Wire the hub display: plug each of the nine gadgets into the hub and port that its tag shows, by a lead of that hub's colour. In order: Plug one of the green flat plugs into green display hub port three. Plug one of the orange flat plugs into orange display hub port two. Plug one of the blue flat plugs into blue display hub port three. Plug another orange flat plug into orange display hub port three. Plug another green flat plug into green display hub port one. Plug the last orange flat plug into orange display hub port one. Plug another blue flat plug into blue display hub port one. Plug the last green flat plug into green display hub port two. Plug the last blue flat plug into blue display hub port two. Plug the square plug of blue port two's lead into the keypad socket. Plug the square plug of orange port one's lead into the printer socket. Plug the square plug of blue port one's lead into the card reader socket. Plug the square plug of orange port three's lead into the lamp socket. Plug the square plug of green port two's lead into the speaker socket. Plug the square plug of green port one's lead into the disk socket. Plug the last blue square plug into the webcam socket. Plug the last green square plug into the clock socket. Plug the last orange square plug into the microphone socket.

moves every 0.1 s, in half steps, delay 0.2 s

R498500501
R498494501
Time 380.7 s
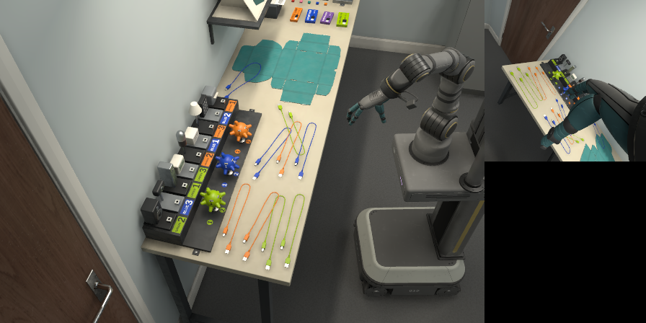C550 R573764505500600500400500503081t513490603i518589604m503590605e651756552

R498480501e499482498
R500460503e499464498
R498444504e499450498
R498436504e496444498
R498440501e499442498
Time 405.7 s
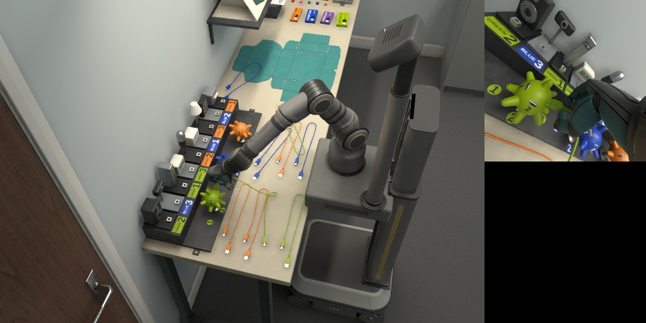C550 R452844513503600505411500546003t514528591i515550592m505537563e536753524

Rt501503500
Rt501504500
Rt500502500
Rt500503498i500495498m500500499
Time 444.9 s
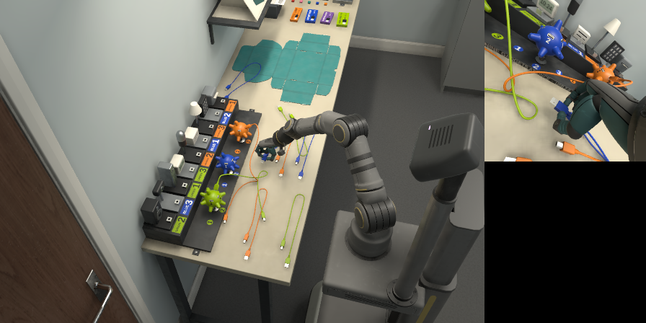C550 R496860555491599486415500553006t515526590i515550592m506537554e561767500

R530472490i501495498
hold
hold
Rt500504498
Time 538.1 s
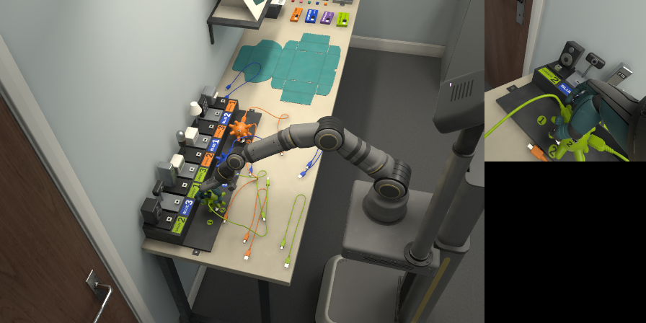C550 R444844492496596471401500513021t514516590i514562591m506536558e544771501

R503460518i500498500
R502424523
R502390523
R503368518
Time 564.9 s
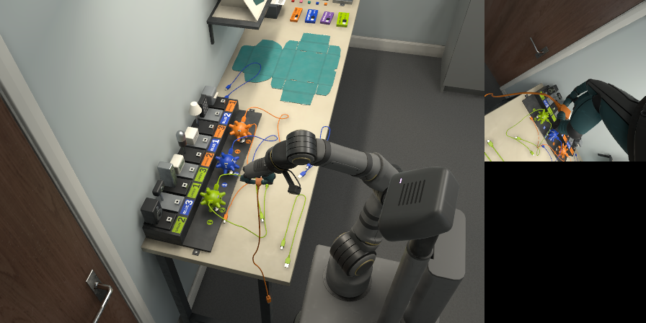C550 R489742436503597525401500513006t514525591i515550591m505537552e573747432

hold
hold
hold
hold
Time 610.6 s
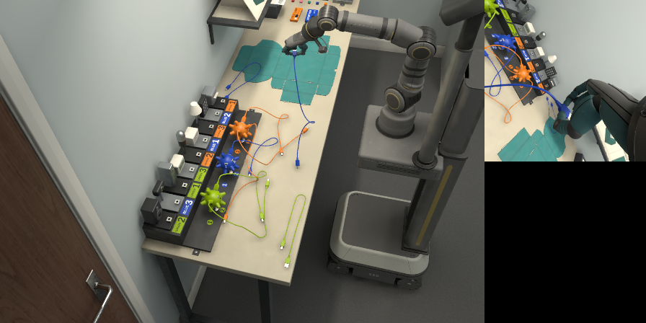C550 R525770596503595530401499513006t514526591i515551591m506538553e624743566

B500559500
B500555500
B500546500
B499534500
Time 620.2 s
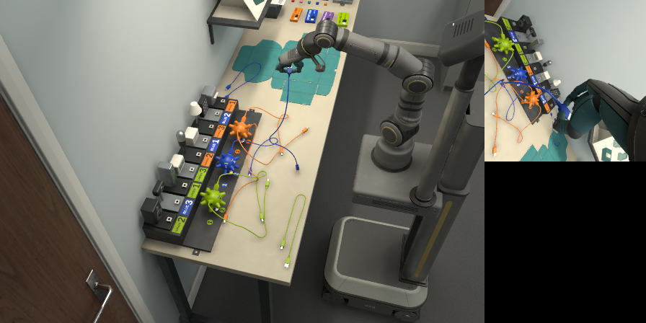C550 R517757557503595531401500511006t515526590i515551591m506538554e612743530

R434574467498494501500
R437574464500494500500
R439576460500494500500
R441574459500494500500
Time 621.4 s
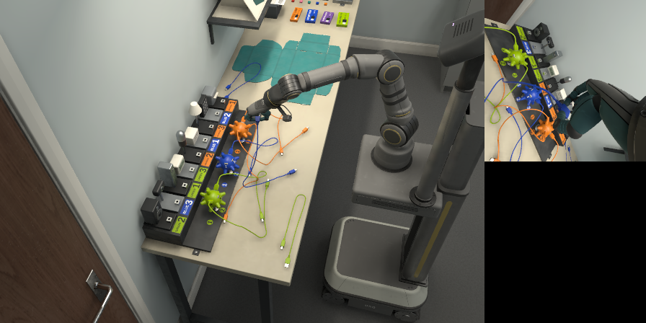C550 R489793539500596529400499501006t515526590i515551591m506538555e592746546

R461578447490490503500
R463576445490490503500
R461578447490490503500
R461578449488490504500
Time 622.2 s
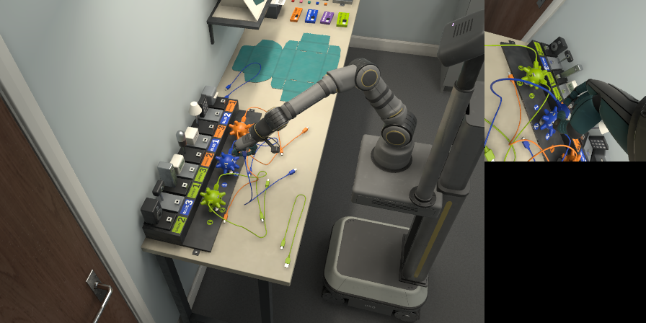C550 R476818522495598517400496491006t515526590i515551591m506538555e575755548

R445578513494496502500e445556513
R443572534t500504499i500495498m500500499
R445568550t501505498i501494497
R447562556t500503499i500496498
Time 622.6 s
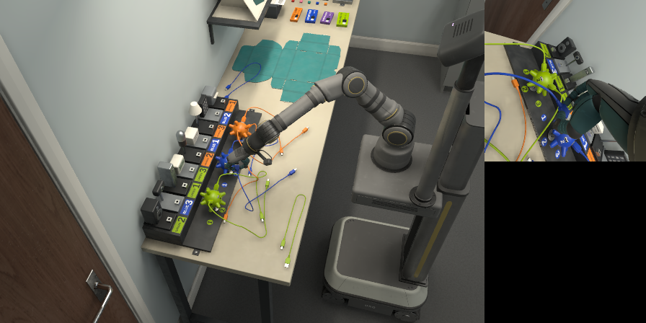C550 R468831518493599513401495488006t515526590i515551591m506538555e566763548

R455552550
R465538540m500500501
R479522525i501496498
hold
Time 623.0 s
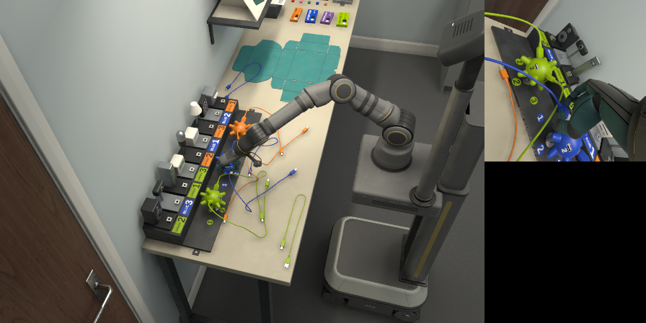C550 R460841526494599512401495487006t515526590i515550591m506538554e559772552

hold
hold
hold
hold
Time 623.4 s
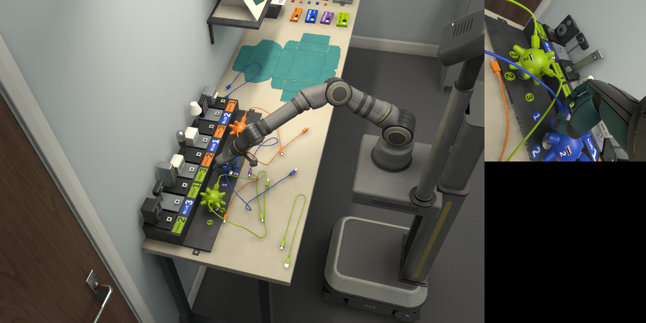C550 R457844529493599512401495487006t515526590i515550591m506538555e557775552

hold
R501498502
R503498500
hold
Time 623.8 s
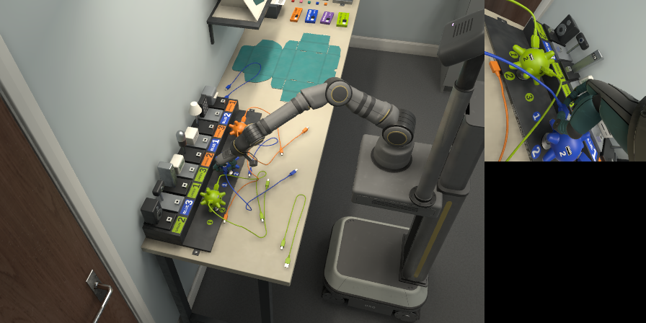C550 R457844529493599512401495487006t515526590i515550591m506538555e557775552

hold
R501498502
hold
hold
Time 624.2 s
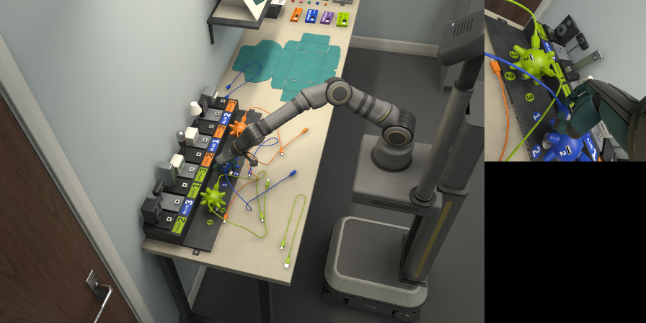C550 R457844529493599512401495487006t515526590i515550591m506538555e558775552

hold
hold
hold
hold
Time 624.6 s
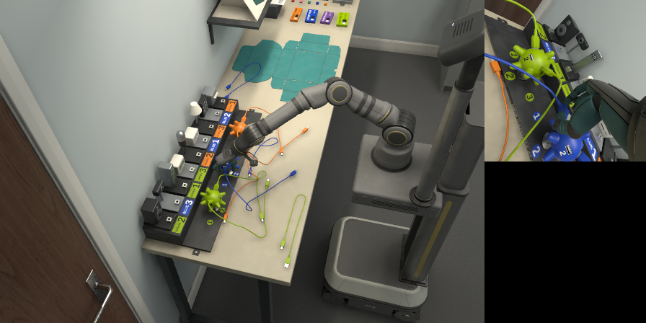C550 R457844529493599512401495487006t515526590i515550591m506538555e558775552

hold
hold
hold
hold
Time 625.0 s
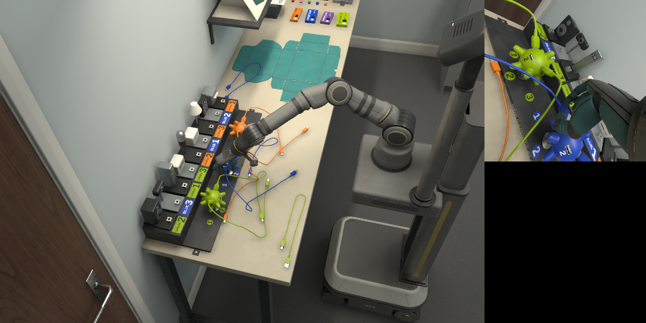C550 R457844529493599512401495487006t515526590i515550591m506538555e558775552

hold
hold
hold
hold
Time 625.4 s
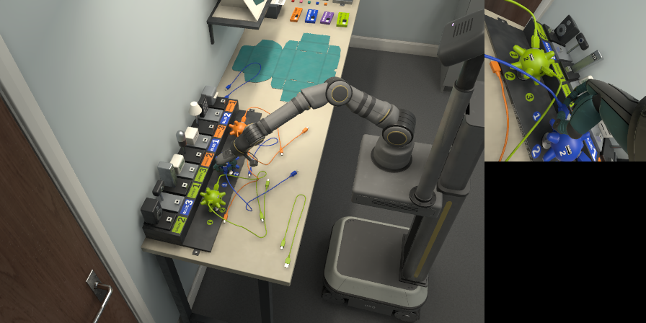C550 R457844529493599512401495487006t515526590i515550591m506538555e558775552

hold
hold
hold
hold
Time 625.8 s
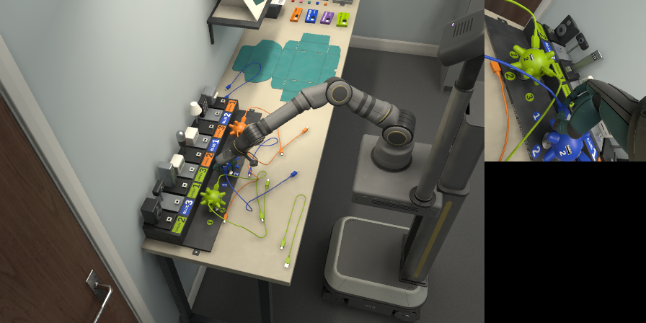C550 R457844529493599512401495487006t515526590i515550591m506538555e558775552

hold
hold
hold
hold
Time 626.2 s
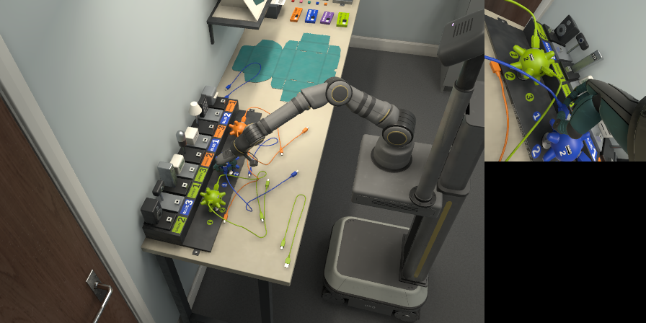C550 R457844529493599512401495487006t515526590i515550591m506538555e558775552

hold
hold
R501508512515502497500
R502518520528502494500
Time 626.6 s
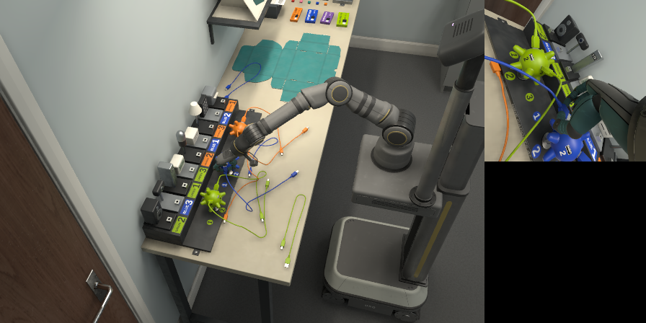C550 R457844529493599512401495487006t515526590i515550591m506538555e558775552

R502520520528502494500
R501514519
R502508513509502499500
R503506510
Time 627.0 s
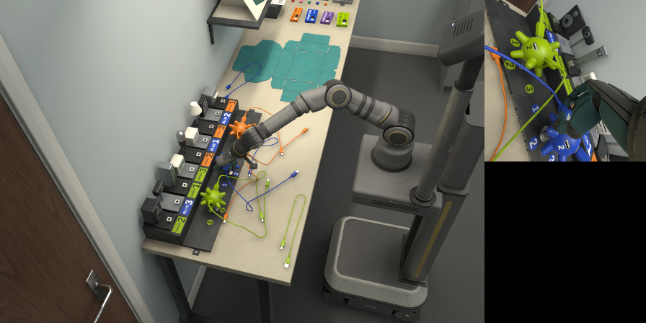C550 R458846532496597524401499488006t515526590i515550591m506538555e557775550

hold
R502504503
R502502503491508501500
R505500504481516501500
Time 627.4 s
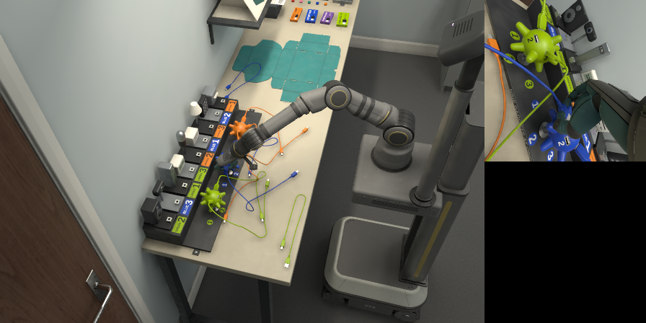C550 R458847533496596526401499488006t515526590i515550591m506538555e556776549

R504498505470520502500
R502494506462522503500
R500494507458522503500
R500492507458520503500
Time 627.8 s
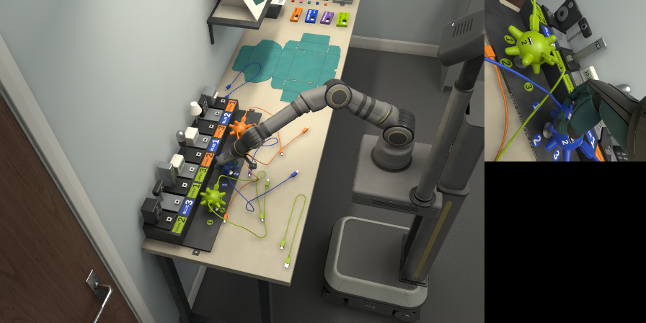C550 R458847533497599517400498496006t514526590i515550591m506538555e557775550

R500492507458518503500t501504499
R500494507461514504500
R500494507462512503500
R500494507465510503500t501505498i500494497m500500499e509514543
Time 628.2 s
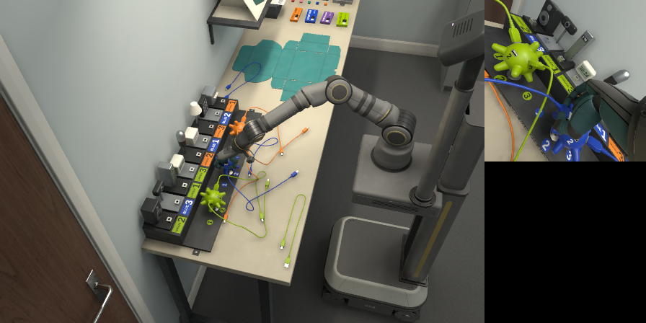C550 R458846533496600494400496507006t514526590i515551591m506538555e558775555

R501494509465510503500t502506498i501494497
R501496509468512504500i501493497m500500498
R500496510470508500500t502507497i502492496
R499496508471504494500t501508497
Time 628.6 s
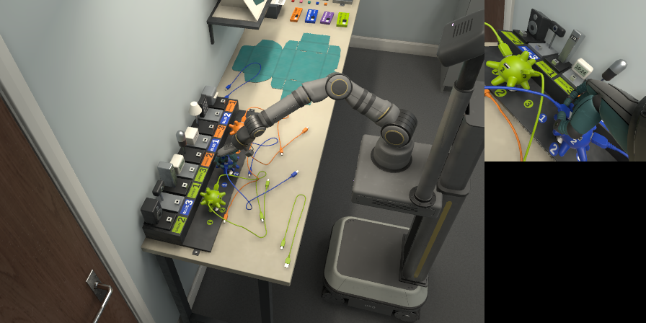C550 R458846533493597476401497514006t514526590i515551591m506538554e560777561

R499496508473502490500
R499496508477500489500t501507497
R499496508481500494500
R499498508486502498500
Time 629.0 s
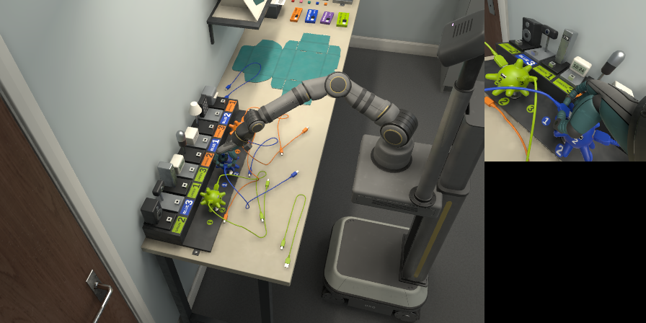C550 R458845533495592461401502517005t515527590i516551592m506538553e560780567

R499498508492500503500
R500498507501496504500
R501498504506492505500
R501498504509490506500
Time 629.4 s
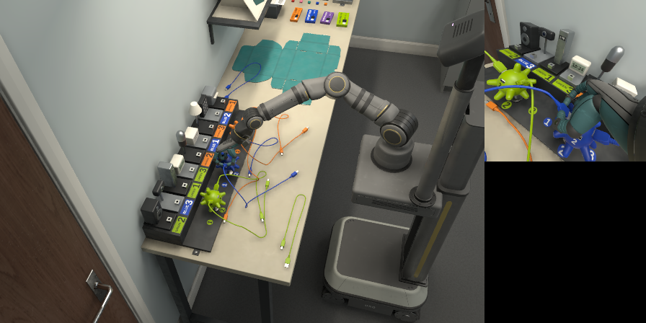C550 R457844534496589455402504517005t516526590i516551591m506538553e560784569

R501498504
hold
hold
hold
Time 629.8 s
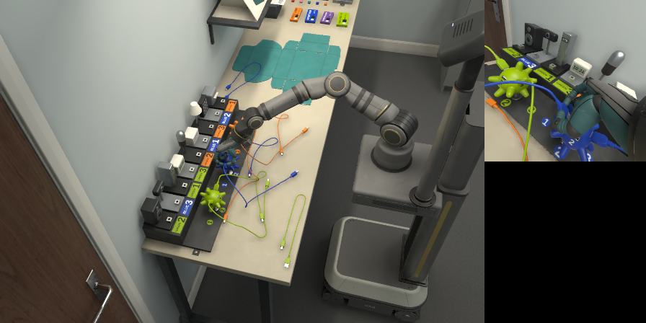C550 R457844535495591458401501513005t516526590i516551591m506538553e560784570

R500500503
hold
hold
hold
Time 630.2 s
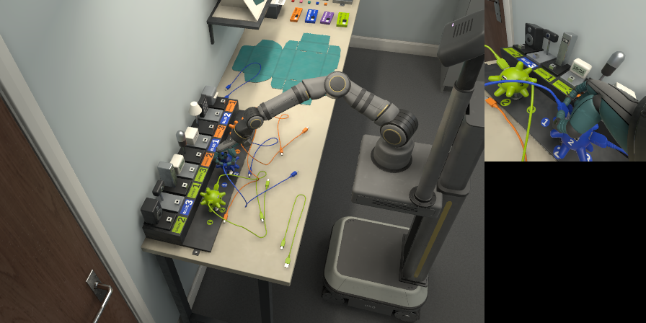C550 R457844535495591459401500512005t516526590i516551591m506538553e560784570

hold
hold
hold
hold
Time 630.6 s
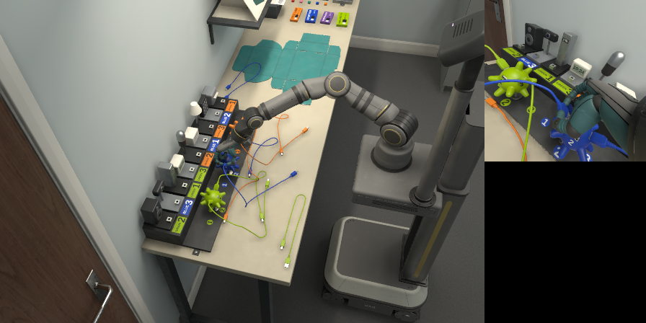C550 R457844535495591459401500512005t516526590i516551591m506538553e560784570

hold
hold
hold
hold
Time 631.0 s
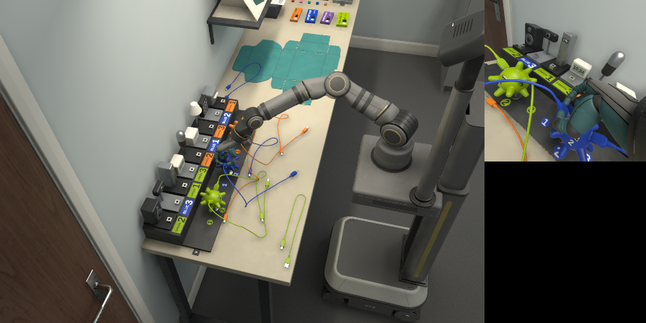C550 R457844535495591459401500512005t516526590i516551591m506538553e560784570

hold
R502502503500496503500t500514494i502486492m500500501
R502502503500492503500t501522488i503480485
R504504505499488506500t502525484i505477482
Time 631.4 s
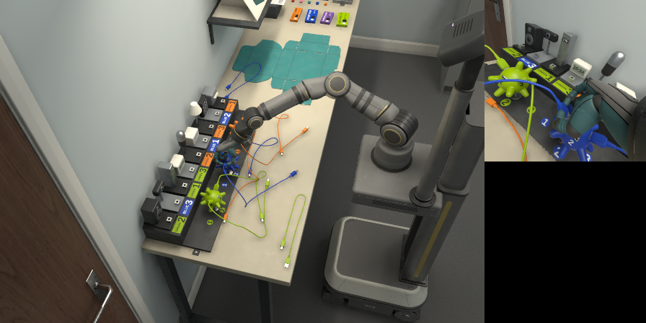C550 R457844535495591459401500512005t516526590i516551591m506538553e560784570

R505506506500486507500t503526483i506476481
R504508509500484507500m500500499
R505510511500484507500
R507510512501486504500
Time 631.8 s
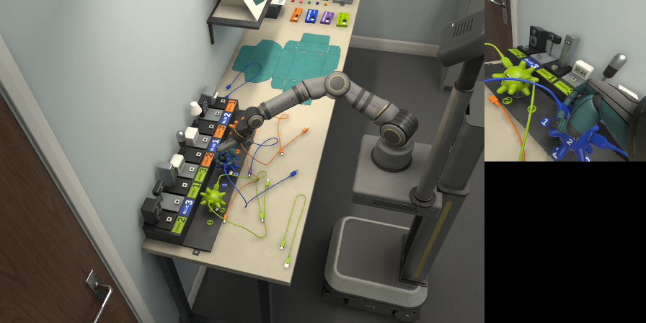C550 R458844535495591458400497506005t516527591i515551592m506538553e561786572

R507510512501490504500
R504510512
hold
hold
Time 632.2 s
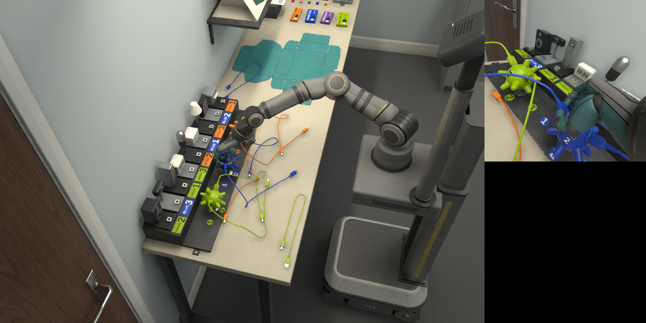C550 R458845536495591458400494499004t518528591i515551592m506538553e561789575

hold
R503506508
hold
hold
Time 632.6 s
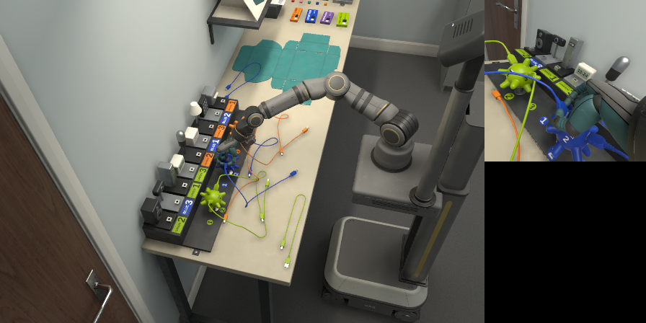C550 R458846536495591458400493498004t519528591i515551592m506538553e561789575

Rt499524482i506475479
hold
hold
hold
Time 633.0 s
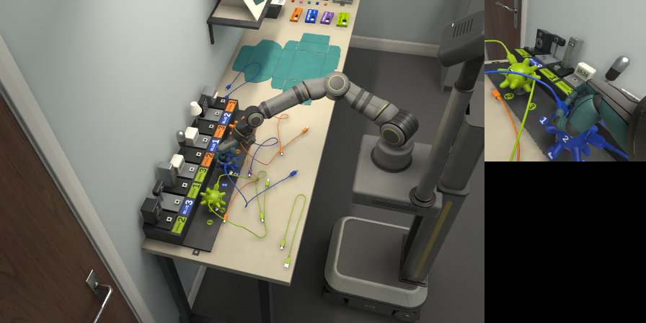C550 R458846536495591458400493498004t519528591i515551592m506538553e561789575

hold
hold
hold
hold
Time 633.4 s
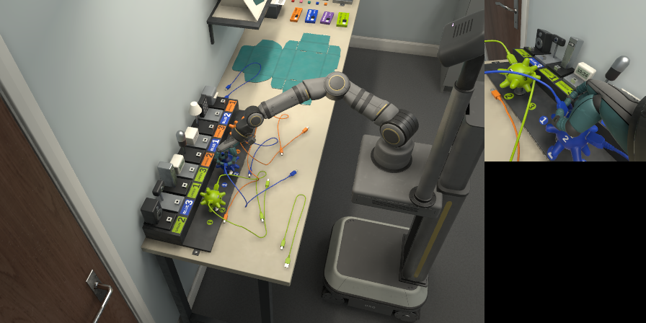C550 R458846536495591458400493498004t519528591i515551592m506538553e561789575

hold
hold
hold
Rt498524482
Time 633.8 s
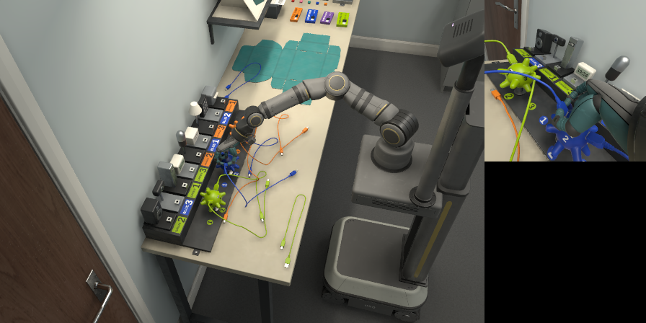C550 R458846536495591458400493498004t519528591i515551592m506538553e561789575

hold
hold
hold
hold
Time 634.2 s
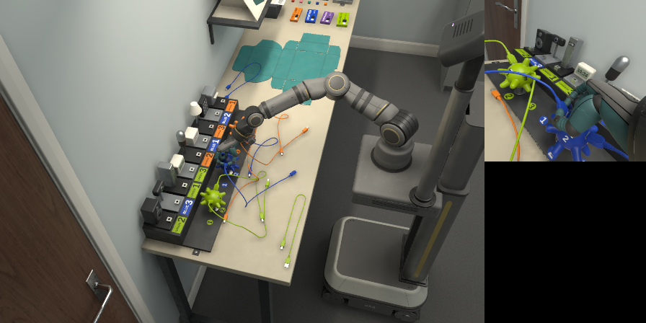C550 R458846536495591458400494498004t519528591i515551592m506538553e561789575

hold
hold
hold
hold
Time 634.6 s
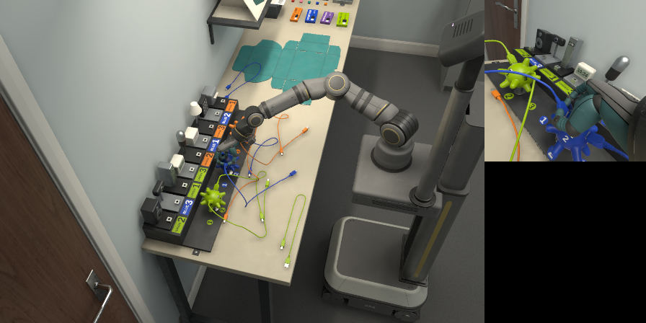C550 R458846536495591458400494498004t519528591i515551592m506538553e561789575

Rt497524482i506475478
hold
hold
hold
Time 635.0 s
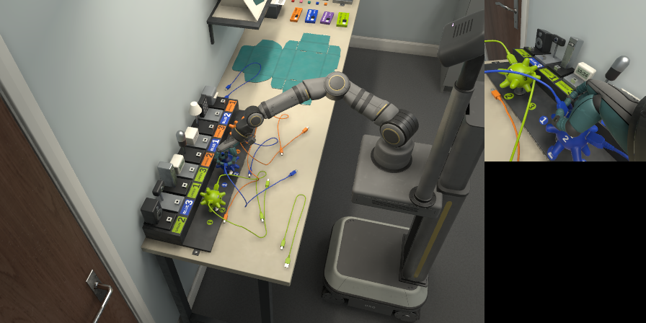C550 R458846536495591458400494498004t518528591i515551592m506538553e561789575

hold
hold
hold
hold
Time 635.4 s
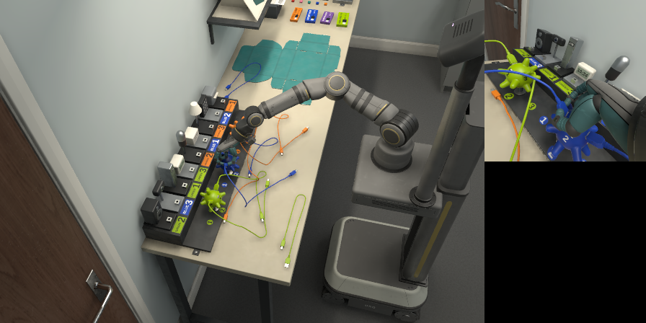C550 R458846536495591458400494498004t518528591i515551592m506538553e561789575

hold
hold
Rt496524482
hold
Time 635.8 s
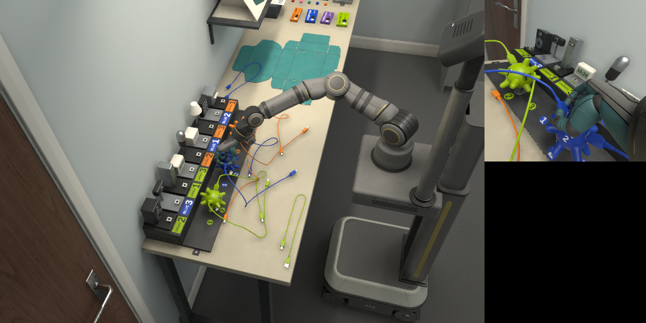C550 R458846536495591458400494498004t518528591i515551592m506538553e561789575

hold
hold
hold
hold
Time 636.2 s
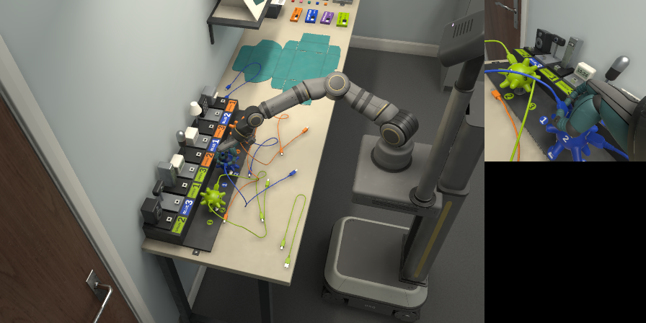C550 R458846536495591458400494499004t518528591i515551592m506538553e561789575

hold
hold
hold
hold
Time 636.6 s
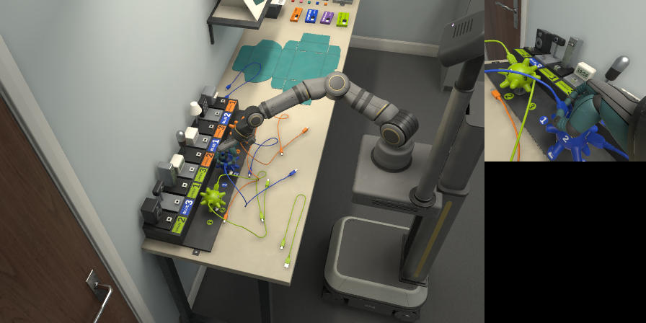C550 R458846536495591458400494499004t518528591i515551592m506538553e561789575

hold
hold
Rt496523482i506474477
hold
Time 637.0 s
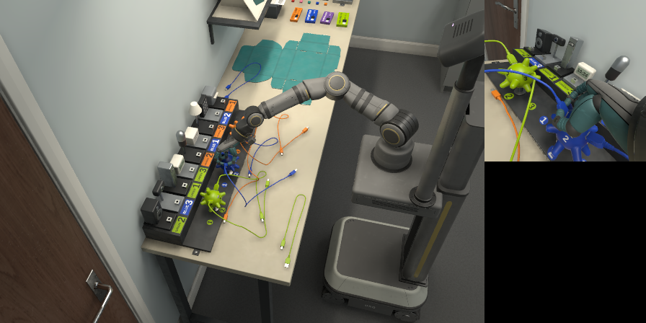C550 R458846536495591458400494499004t518528591i515551592m506538553e561789575

hold
hold
hold
hold
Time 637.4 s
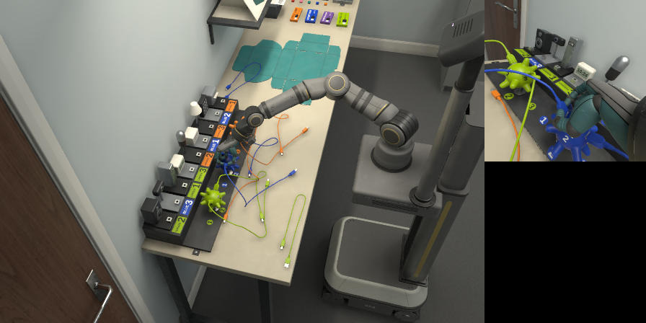C550 R458846536495591458400494499004t517528591i515551592m506538553e561789575

hold
hold
hold
hold
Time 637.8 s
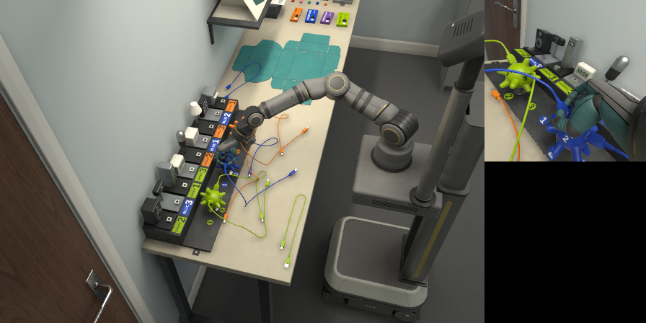C550 R458846536495591458400494499004t517528591i515551592m506538553e561789575

hold
hold
hold
R502502503
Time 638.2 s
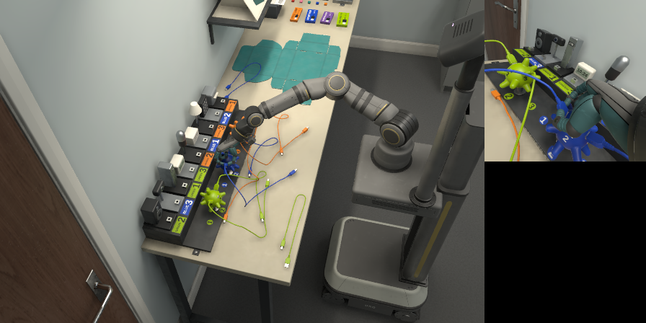C550 R458846536495591458400494499004t517528591i515551592m506538553e561789575

R501498502t499519488i504479484
Rt498507497i502491496
Rt500499500i500501500
hold
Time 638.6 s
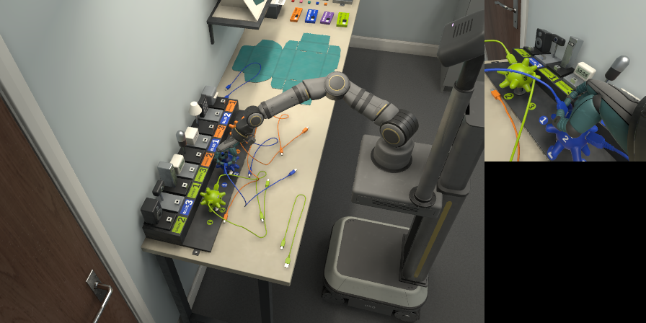C550 R458846536495591459400494499004t518528591i515551592m506538553e561789575

Rt500498500i499502500
Rt499497500i499502500
Rt499494499i499505499m500500502
Rt498492500i499509499m500499505
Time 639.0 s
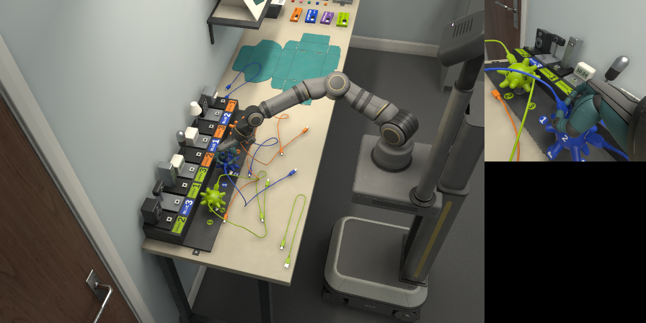C550 R458846537495591459400494498007t518526591i515553592m506538553e561789575

Rt497494500i499506499m500500505
Rt498497500m500500505
R501496502m500500505
R503480510t499500499
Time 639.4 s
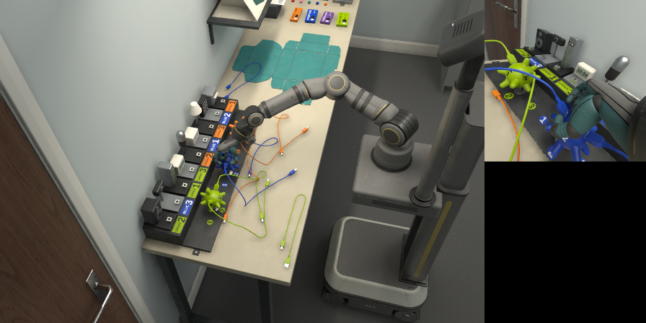C550 R458846537495591458400494498018t515518591i514561591m506537557e561789575

R505458521i500499500m500500503
R516422523
R529392519
R542368507e547434513
